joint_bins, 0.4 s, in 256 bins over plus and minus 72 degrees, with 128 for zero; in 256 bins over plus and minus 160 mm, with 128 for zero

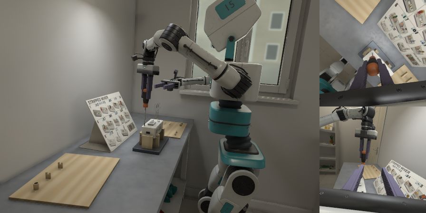R joints 29 83 -38 105 -7 54 -96, 453 -226 330, 30 95 -6, 95 -30 1, 55. L joints 123 12 -110 81 -57 84 116, 475 34 302, 3 0 -100, 82 -58 2, 29. Torso joints 373. Base. Camera 167 1175 486, 19 -96 -20, -98 -21 6

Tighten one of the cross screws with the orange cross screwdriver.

128 128 128 128 128 128 128 110 119 132 141 128 117 134 44 1 128 128 128 128
